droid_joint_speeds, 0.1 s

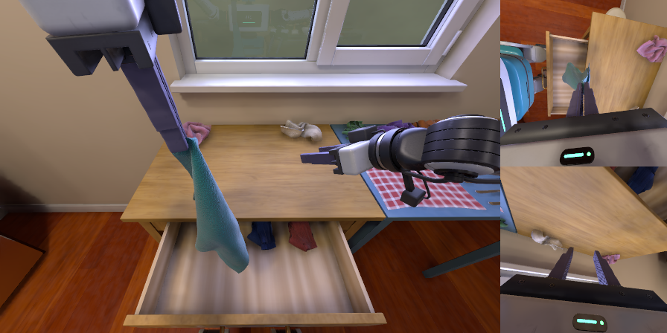R joints 111 68 -110 136 -125 50 -123, 494 -170 989, 69 33 -65, -43 90 0, 51. L joints 128 31 -82 107 122 -104 7, 348 102 1145, 13 0 -99, 95 27 13, 4. Torso joints 318. Base. Head 0 45. Camera 151 0 1289, 71 0 -71, 0 -100 0

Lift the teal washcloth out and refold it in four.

[-0.13, 0.09, -0.06, -0.03, -0.21, -0.45, -0.19, 0.60, 0.13, -0.02, -0.15, -0.37, -0.18, 0.03, -0.98, 1.00, 0.014, 0.000, 0.000, 0.00, 0.00, 0.00]
